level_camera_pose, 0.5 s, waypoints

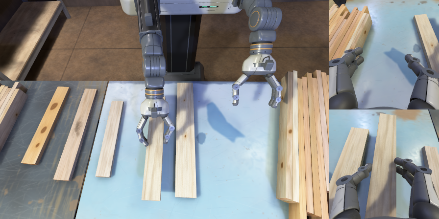R -59 570 196, -3 68 -73, -99 -11 -6, 48, tips 0 -34 146, 12 30 146, -12 33 147. L 268 499 296, -3 68 -73, -99 10 13, 95, tips 0 57 146, 12 -55 147, -12 -55 146. Camera 637, -4 87 48, 100 5 0
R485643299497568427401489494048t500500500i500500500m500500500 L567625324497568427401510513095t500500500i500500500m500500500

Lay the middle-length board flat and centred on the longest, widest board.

R510645311497568427401489494033t500506499i500497499m500494499 L567625324497568427401510514096t500501500m500500501
